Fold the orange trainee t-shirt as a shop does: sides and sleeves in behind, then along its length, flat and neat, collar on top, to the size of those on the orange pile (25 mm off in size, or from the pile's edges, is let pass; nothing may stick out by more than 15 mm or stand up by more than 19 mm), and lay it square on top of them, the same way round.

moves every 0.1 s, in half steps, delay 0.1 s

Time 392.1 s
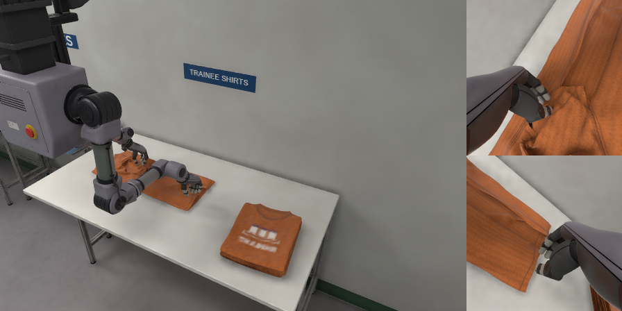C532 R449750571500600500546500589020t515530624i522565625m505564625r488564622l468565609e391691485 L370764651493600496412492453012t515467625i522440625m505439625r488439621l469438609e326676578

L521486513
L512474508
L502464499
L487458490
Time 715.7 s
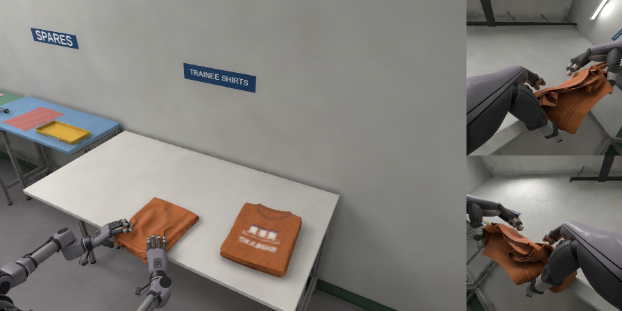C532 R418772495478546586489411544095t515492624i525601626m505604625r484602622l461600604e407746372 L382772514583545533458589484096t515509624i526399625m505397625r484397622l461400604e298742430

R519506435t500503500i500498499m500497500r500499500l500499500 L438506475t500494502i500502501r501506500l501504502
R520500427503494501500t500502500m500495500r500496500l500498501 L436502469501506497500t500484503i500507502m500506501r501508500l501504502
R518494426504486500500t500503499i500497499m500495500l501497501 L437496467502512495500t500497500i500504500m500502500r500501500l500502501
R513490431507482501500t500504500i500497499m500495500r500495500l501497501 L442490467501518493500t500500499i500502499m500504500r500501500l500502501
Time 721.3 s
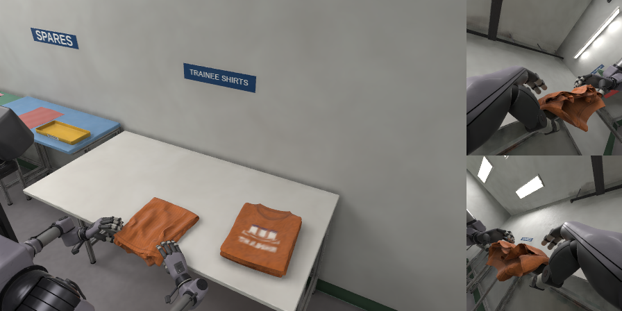C532 R429769490445531577482405525071t515504625i524590626m505590625r485590622l463590608e431744383 L375769517595532500468595500071t515496625i524410626m505410625r485410622l464413610e298739455

R491498504 L508500494
R491498504 L508500494
R489498505 L509498496
R489498505 L507498497
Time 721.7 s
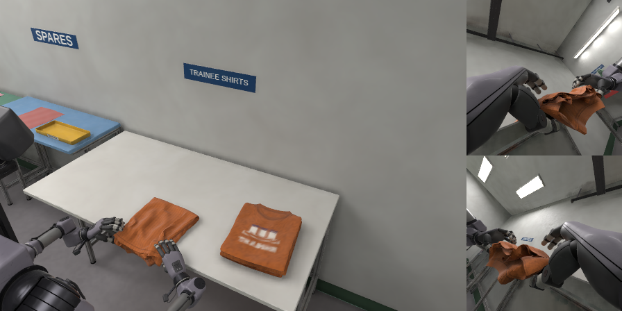C532 R427769491445532577481405525071t515504625i524590626m505590625r485590622l463590608e430745383 L377768516595532500468595500071t515496625i524410626m505410625r485410622l464413610e298740453

R489498505 L505498498
R489498505 L505498496
R489498505 L507498497
R491498504m500499500r500499500l500499501 L507498497m500501500r500501500l499497499
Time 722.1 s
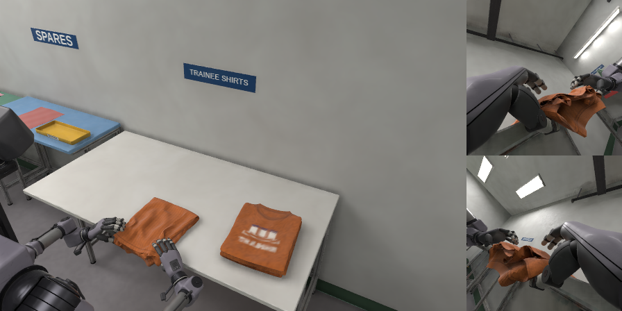C532 R424768492445531577481405525071t515504625i524590626m505590625r485590622l463590608e428745383 L378768516595532500468595500071t515496625i524410626m505410625r485410622l464413610e299741452

R491498504t500502500i500499500r500497500l501497501 L507496497t500498500i500501500r500503500l500499500
R491496504t500500499i500500499r500499500l501496501 L505498498t500501500i500500499r500501500l500500499
R489496505t500502500i500499500r500498500l500498501 L505498498t500498500i500501500r500502500
R489498505t500499500r500501500 L505498498t499500500r500499500l499498499
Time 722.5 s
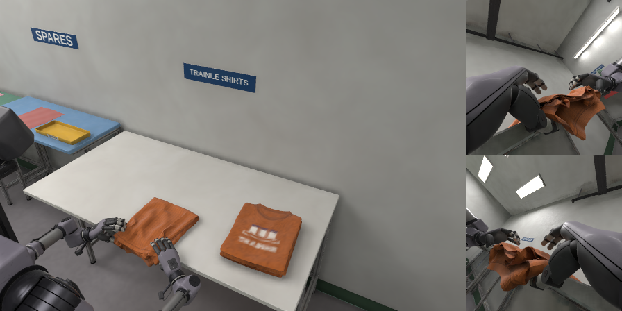C532 R422768493445532577481405526070t515504624i524589625m505589625r486588622l464587609e427746384 L380767515595532500468595500070t515496625i524411625m505411625r486412622l464414609e299741452

R489498505t500500501 L505498496t500499500l500499500
R489498505t500501500i500499500m500499500l500501500 L505498496t500499500i500501500m500501500l500499500
R491498504 L505498496t500496500i500502500r500504500l501503501
R491496504 L507498497t500501500i500499500r500501500l501503501
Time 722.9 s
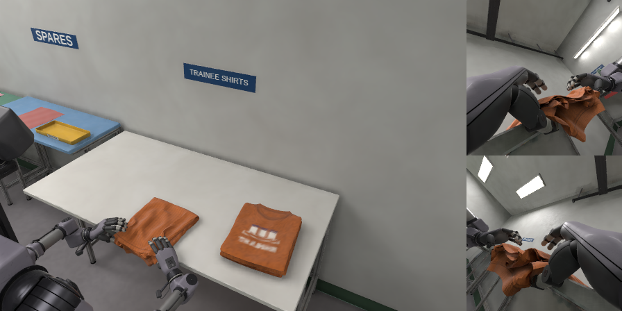C532 R420767494445532577481405525068t515505625i524588625m505589625r485589622l463588609e425746384 L381767514595532500468595500068t515495625i524412625m505411625r486412622l463413609e299742451

R491496504r500499500 L507498497t500501500i500499500l500499500
R492496506t500501500r500498500l500499500 L505498498t500501500i500500499r500499500l500499500
R491496504i500499500m500499500 L503498497t500494500i500503500m500501500r500504500l500502500
R491496504r500499500l500501500 L504496498t500499500i500501500r500500499l500499500
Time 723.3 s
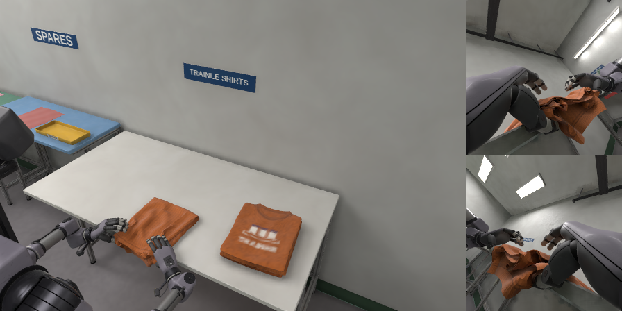C532 R418766495445531577481405525067t515506624i524588625m505588625r486588622l464585610e424747384 L382766513595532500468595500067t515494625i524413625m505412625r486413622l464414610e300742450

Rl499502499 L502498499t500496500i500504501m500502500r500502500l500501500
Lt500502500i500499500m500501500r500498500l500498500
Rl499503499 Li500499500
Rl499503499
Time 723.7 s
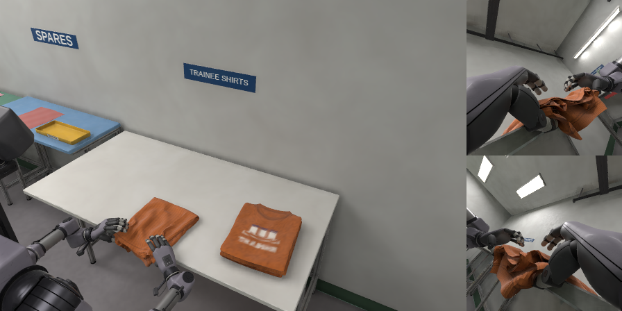C532 R418766495445532577481405525066t515506624i524587625m505588625r486587622l464584610e423747384 L382766513595532500468595500065t515493625i524413625m505413625r486413622l463412610e300742449

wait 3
R501498497t500501500i500499500m500499500r500499500 L499498498500502500500i500501500m500501500r500501500
R501496497500498500500t500504500i500496500m500496500r500496500l500500499 Lt500497500i500504500m500504500r500504500l501503500
R501496497t500505500i500495500m500495500r500495500l500499499 L497496499t500496500i500505500m500505500r500505500l501504500
Rt500505500i500495500m500495500r500495500l500500499 Lt500495500i500505500m500505500r500505500
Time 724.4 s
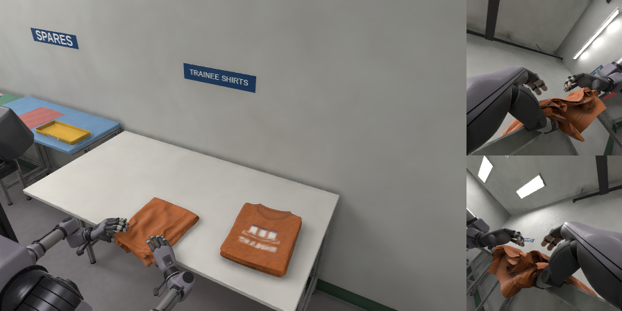C532 R418766495444532577481405525062t515508624i524585625m505585625r486585622l464583611e423747384 L382766513595532499468595501063t515493625i524415625m505415625r486415622l464415610e300742449

R501498497t500505500i500495500m500495500r500495500l500502498 L498498501i500505500m500505500r500505500l501503499
R501498497t500504500i500495500m500495500r500495500l500501498 L497498499t500495500i500505500m500505500r500505500l501504500
R501498497t500504500i500495500m500495500r500495500l500499499 L497496499i500505500m500505500r500505500l501504500
R502498499t500504500i500496500m500496500r500496500l499506499 Lt500496500i500504500m500504500r500504500l501505500
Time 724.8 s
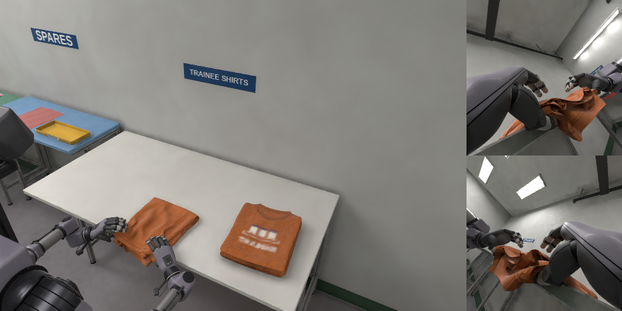C532 R418765494444532577481405525051t515513624i523579625m505579625r486579622l465582610e423747383 L382765513595532499468595501051t515488625i523421625m505421626r486421622l465420609e299743449

Rt500504500m500497500 Lt500496500
R500498500t500504500i500498500m500499500r500496500l500501500 Lt500496500i500503500m500503500r500503500l501504500
Rt500514498i499493499m500496499r501494500l500499500 L498500501t500495500i500504500m500503500r500503500l501504500
Rt500501500i500497500m500497500r500497500l501497500 Lt500495500m500503500
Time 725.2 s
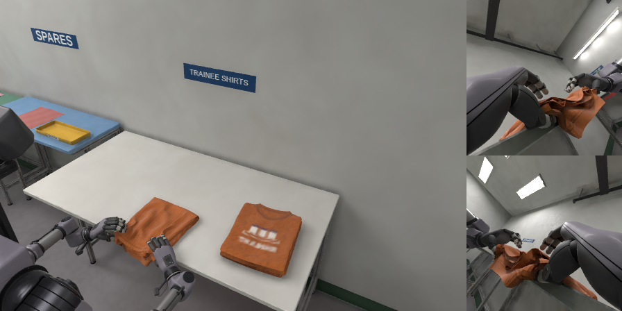C532 R418765494444532577481405525043t515518624i523575625m505576625r487574622l464586610e424747383 L382765513595532499468595501043t515483625i523425625m505425625r487425622l466425609e299743449

R502500499t500499500i500499500m500499500l501495500 Lt500495499r500504500l501504500
Rt500508499i500495500m500497500r500497500l502492500 Lt501488498i500506499m500504499r501507500l501506500
Rt499500500i500499500m500499500r500498500l500499500 L500498500t500498500i500503500m500503500r500502500l500502500
Rt500503500i500498500m500496500r500498500l500499500 Lt500497500m500502500r500502500l500502500
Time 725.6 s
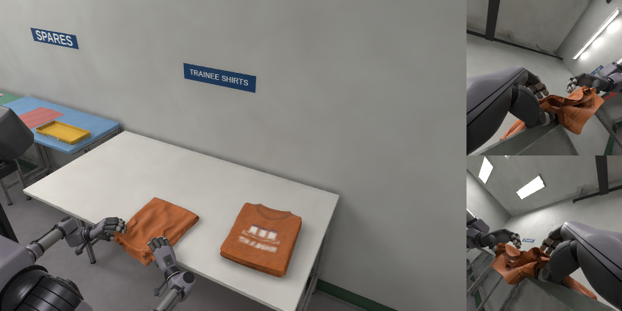C532 R418765494444531577481405525031t515525624i523570625m505572625r487571622l465579610e424747383 L381765513595532499468595501030t515475624i523430625m505429625r487431622l467430609e299743449

R499500498t501506499i500496499r500497500l501497500 L497500499t501488497i499507499m500504499r500504500l501504500
Rt502519495i499489498m500495499r500495500l502492500 Lt502477493i499513497m500507498l501505500
Rt502524493i499487497m500494498l502490500 Lt501484496i499509498r500505500l501505500
Rt502520493i499488497m500493498r500496500l502490500 Li500505498r500504500l501504500
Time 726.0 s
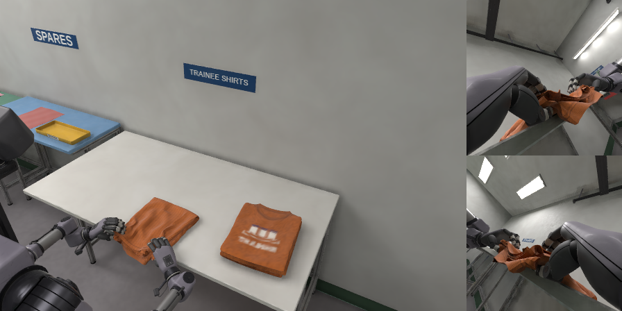C532 R418765494444532577481405525015t516535622i522563624m505568625r487566622l466574610e424747383 L381765513595532499468595501010t516461620i522438624m505435624r488435622l468434609e298743449

Rt501512496m500494499r500496500l502490500 Lt500498500i500504499m500503500r500505500l501504500
R502500499t501512495i499490497m500495499r500495500l502492500 L498502501t501496499
R502502499t501515494i499488497m500495499 Lt502487495i499510497m500505499
R501502497t502517493i499487496m500494499r500496500l501496500 L498502501t502483493i499512496m500506498r500503500l500502500
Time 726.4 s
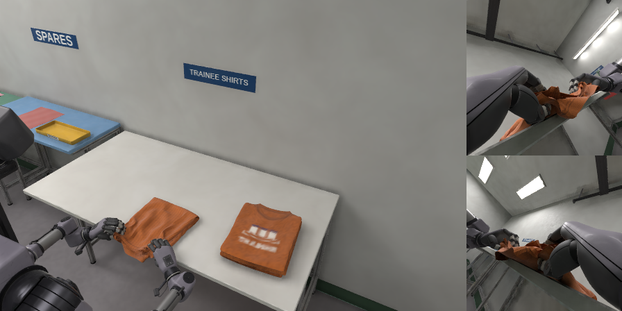C532 R419765494444531577481405525007t516541620i522561624m505563624r488562622l469563610e424747383 L381765513595532499468595501008t516461621i522438624m505438624r488439622l469439609e298743449

R501502497i499486496 L498502501t502482492i499513496m500506498
Rt502519492i499485495m500493498r500496499l501497500 L497502499t502482492m500506498
Ri499484495r500496499 Lt502481492i499514496m500506498r500503499l500501500
Rt502520491m500493497l501497500 Lm500507498l500502500
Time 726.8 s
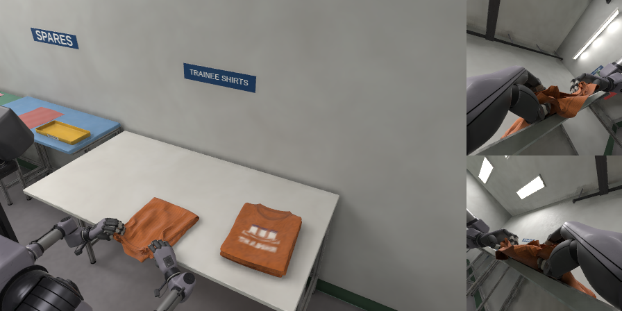C532 R419765493444531577481405525005t517541621i522561625m505561624r488560622l469559610e424747382 L380765513595532499468595501005t516460621i522439624m505439624r488440622l469440609e298743449

Ri499483494m500493498r500496500 Lt503480491i499515495r500504499
Rt502521491m500492498 Lt503479491i499516495m500508498l501502500
Rt502522490 Li499516494r500504500l500502500
Ri499482494m500492497r500497499l500499500 Lt503478490m500508497r500504499
Rr500496499l500498500 Lt503477490i499517494m500509497r500505499l500502500
Rt502523489i498481493
Rm500491496
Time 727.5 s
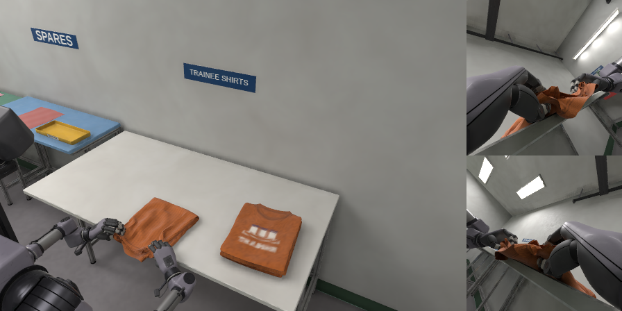C532 R419765493444531577481405525005t517540622i522560626m505559625r488556623l470555610e424747382 L380765513595532499468595501005t516460622i522440626m505441625r488443623l470445609e298743449

Rt502524489r500496499 Lt503476489i499518493m500509496r500504499l500502500
Rl500499500 Lr500505499
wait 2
R500496500497500503500 L500496500496500500500m500509496
R502492499495500504500 L500490500494500501500r501507497
R502488499495500504500 L500488500492500501500i498519493
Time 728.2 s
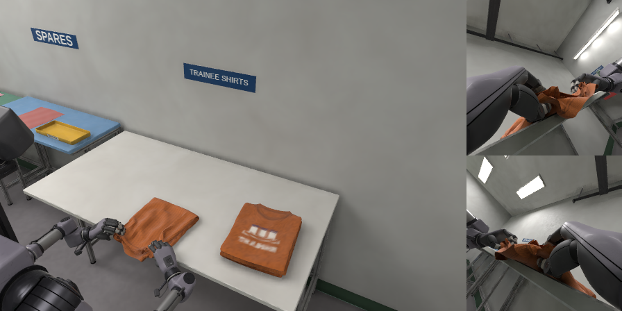C532 R419765493443532576483405526005t517540622i522560626m505559625r488556623l470554610e424747382 L380765513595531499468595499005t516460622i522440626m505441625r488444623l471446609e298743448

R503484501494500507500 L499486503492500501500t503475489
R501482502494500507500 L499482503492500501500m500509496
R501480502492498508500 L499478503489502500500
R501478502491498509500 L501478502487502501500t503474488l500501500
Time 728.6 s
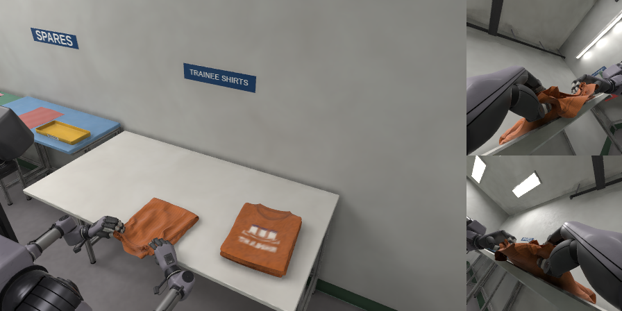C532 R419761494442532575487406530005t517540622i522560626m505559625r488556623l470554610e424748381 L380761513594532496467594493005t516460623i522440626m505442625r489445622l471446609e297744447

R503474501491498509500 L502474504486502502500
R503472501490498511500 L502472504486502502500i498520492m500510496
R503470503488498512500 L500470504484502503500
R502466505486498513500 L500468504480502504500
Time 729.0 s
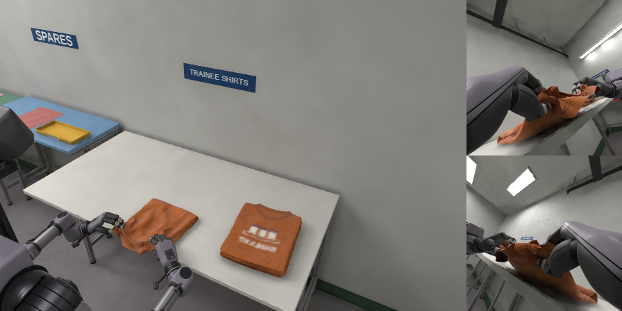C532 R419756494438533571493408538005t516540622i522560626m505559625r489556623l470554610e423748379 L381756514594533491466592484004t516460623i522440626m505442626r489446622l471447609e295744446

R504462505484498514500 L501462506478502505500
R504460505481498515500 L502460505478502505500
R504460505481498515500i498481492 L502458505476502506500
R502458505479500516500 L503458507475502509500
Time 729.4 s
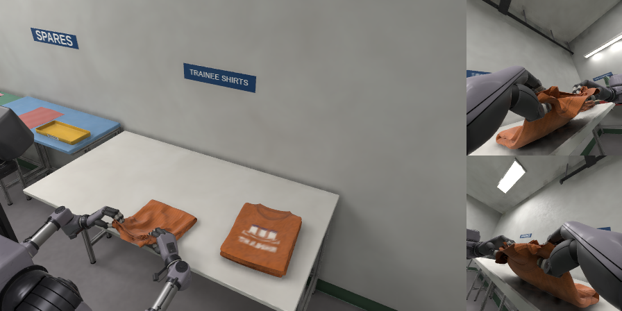C532 R420748495433536565502413550005t516540622i522560626m505559625r489556623l470554610e423748378 L381748515592535483461587470004t516461623i522440626m505442626r489446622l471447609e294744445

R503456507478498514500 L501456508474502510500
R503458507478498514500 L502458505475502509500l500501500
R505458506480498513500 L503458507477500508500t503473487
R504460505480498513500 L502460505478500510500
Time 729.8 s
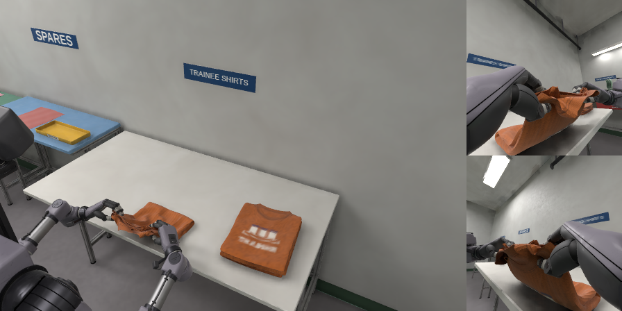C532 R421739496428538558510423563005t515540622i522560626m505559625r489556623l470554610e423748380 L381739516589538475455577455005t515461623i522440626m505443626r489446622l471448609e294744446

R502462505479498512500 L502462505478502510500
R501464506481500511500 L502464505478502510500
R502464505481500511500 L502464505480502509500
R503468503481498511500t504525488 L502468505482502508500
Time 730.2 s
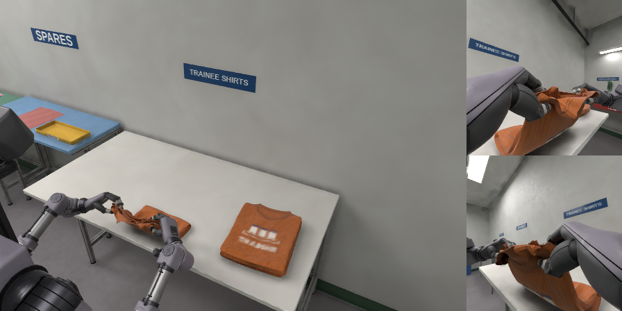C532 R421731497424540551516435574005t515540623i522560626m505559625r488556623l470554610e422747383 L382730517586540468449565444005t515461623i522440626m505442626r489446622l471448609e296743448

R503470503482498508500 L502470505483502510500
R502470505484498507500 L502470505483502510500
R501472506485500507500 L502474504484500509500
R502478504485500507500 L501476502488500508500
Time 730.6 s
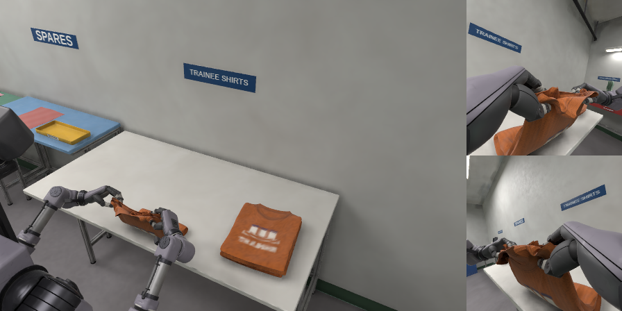C532 R422724497421541545519446582005t514539623i522560626m505559625r488556623l470554610e423746388 L382724518583541461444553437005t515461623i522440626m505442626r489446622l471448609e298742451

R503482501487500506500 L501480502490500507500
R503488501
L501496502498500501500
hold
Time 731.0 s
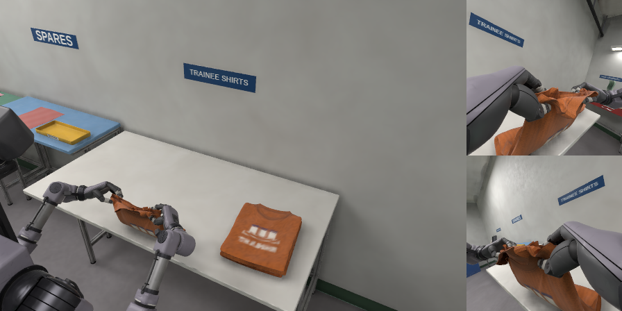C532 R422721498419542542520453586005t514539623i522560626m505559625r488556623l470554610e423745389 L382721518581542459442547434005t514461623i522440626m505442626r489446622l471448609e299741452

hold
L500500500
R500496500 L500496500
R500486500e501486502 L500486500e500486500
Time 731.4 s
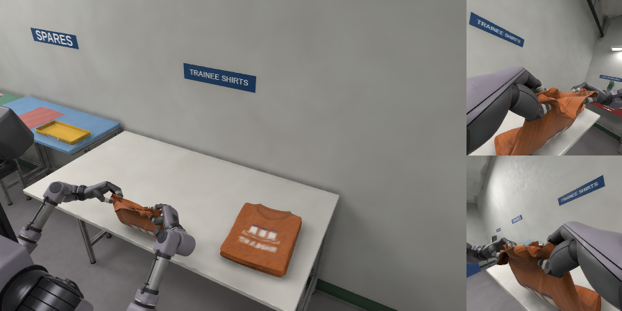C532 R422721498419541542520453586005t514539623i522560626m505559625r488556623l470554610e423745389 L382721518581542459442547434005t514461623i522440626m505442626r489446622l471448609e299741452

R500470500e500468500 L500470500e500468500
R501456502e501456502 L500456500e500456500
R500448500e502456504 L500448500e501456502
R500448500e502456504 L500450500e502456504
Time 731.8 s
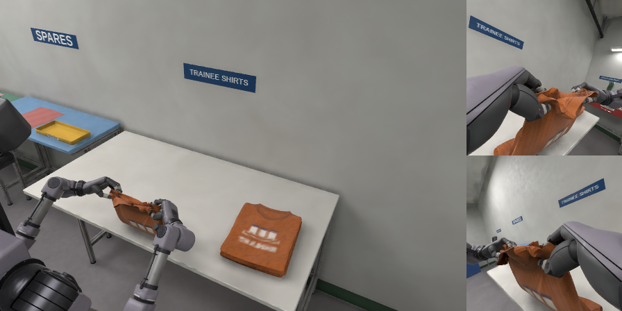C532 R422712498419541542520453586005t514539623i522560626m505559625r488556623l470554610e423737390 L382712518581542459442547434005t514461623i522440626m505442626r489446622l471448609e299733452

R500454500e501456502 L500454500e501456502
R500456500e501456502 L500456500e501456502
R500460500e500458500 L500460500e500458500
R500458500e500458500 L500458500e500458500
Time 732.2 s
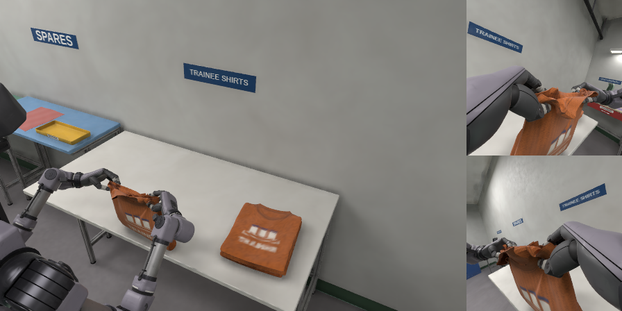C532 R422702498419542542520453586005t514539623i522560626m505559625r488556623l470554610e423728390 L382702518581542459442547434005t514461623i522440626m505442626r489446622l471448609e299724452

R500460500e500458500 L500460500e500458500
R500462500e500458500 L500460500e500458500
R500468500e499458498 L500468500e499458498
R500484500e499474498 L500484500e499474498
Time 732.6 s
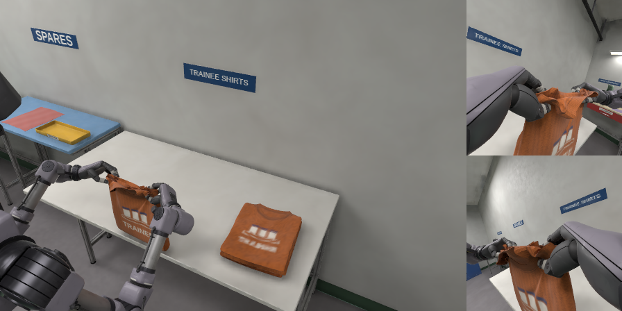C532 R422694498419542542520453586005t514539623i522560626m505559625r488556623l470554610e423719390 L382694518581542459442547434005t514461623i522440626m505442626r489446622l471448609e299715452

hold
hold
hold
hold
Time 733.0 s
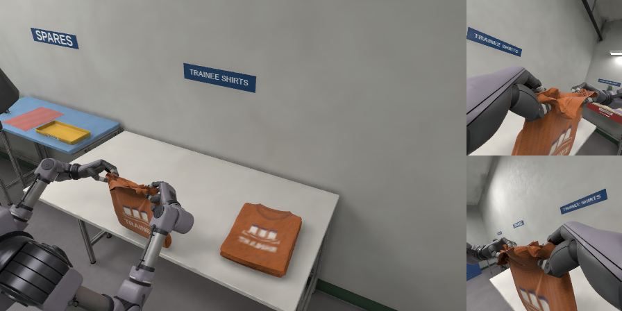C532 R422694498419542542520453586005t514539623i522560626m505559625r488556623l470554610e423718389 L382694518581542459442547434005t514461623i522440626m505442626r489446622l471448609e299714452

hold
hold
hold
hold
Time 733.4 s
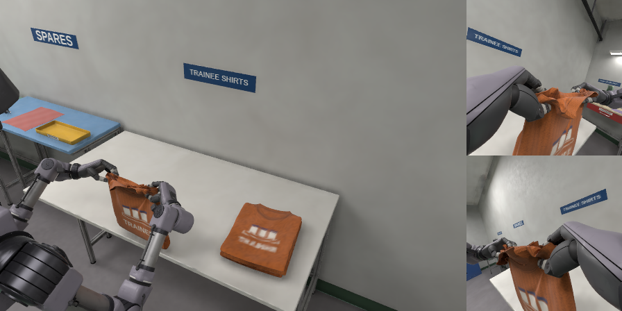C532 R422694498419542542520453586005t514539623i522560626m505559625r488556623l470554610e423718389 L382693518581542459442547434005t514461623i522440626m505442626r489446622l471448609e299714452

hold
hold
hold
hold
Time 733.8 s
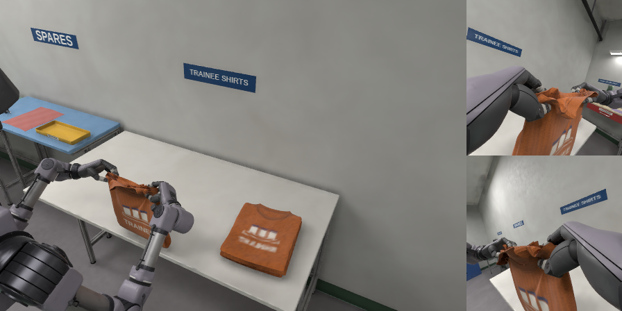C532 R422694498419542542520453586005t514539623i522560626m505559625r488556623l470554610e423718389 L382693518581542459442547434005t514461623i522440626m505442626r489446622l471448609e299714452

hold
hold
hold
hold
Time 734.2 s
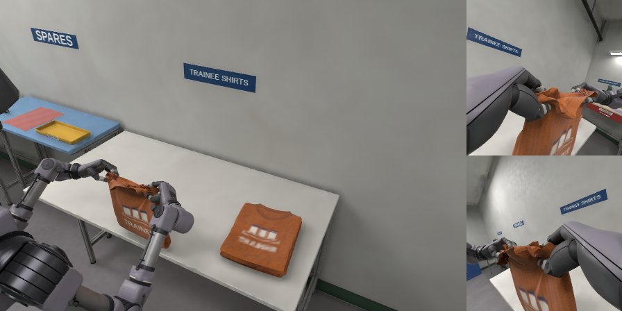C532 R422694498419542542520453586005t514539623i522560626m505559625r488556623l470554610e423718389 L382693518581542459442547434005t514461623i522440626m505442626r489446622l471448609e299714452

hold
hold
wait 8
R499488498498500501500 L499488498498500501500
R499478494496500502500 L498478496496500502500
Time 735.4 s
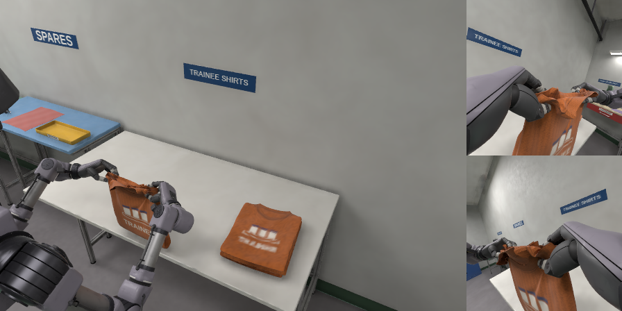C532 R422693497419542542520453586005t514539623i522560626m505559625r488556623l470554610e423718390 L382693518581542459442547433005t514461623i522440626m505442626r489446622l471448609e299714452

R499474492494498501500 L496474491495500502500
R497476488492498501500 L494476487494500505500
R495476485491498504500 L494478481492498506500
R493478479490498502500 L492478477492498506500
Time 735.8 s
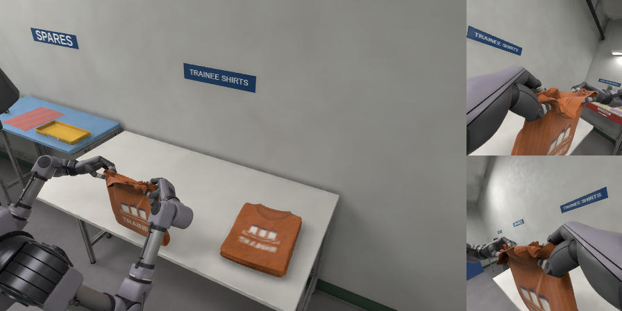C532 R421688495418542539520458589005t514539623i522559626m505559625r488556623l470554610e424717390 L381687515580542457441542431005t514461623i522440626m505442626r489446622l471448609e299714452

R492478477488498503500 L491480475490500507500
R492482477486498504500 L490484474488500508500
R491482475485496505500 L490484472486498508500
R490484474485496505500 L489484470486498508500
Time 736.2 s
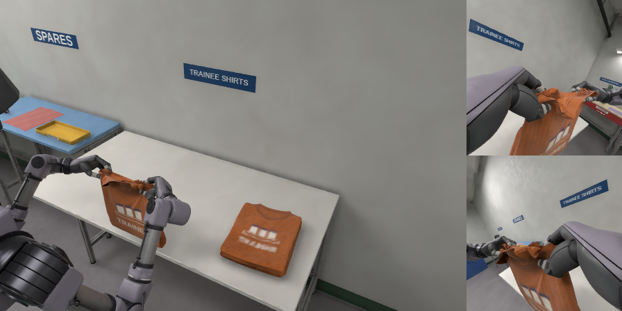C532 R419683489416544533520468593005t514539623i522559625m505559625r488556623l470554610e425717390 L379684509578543454440532427005t514461623i522440626m505442626r489446622l471448609e298715450

R490486474485498505500t505526488 L491484471486500508500
R491486475485498505500 L490486472487500510500
R491488475486496504500 L490490472487500510500
R491488475486496504500r500496499 L491490471488500508500
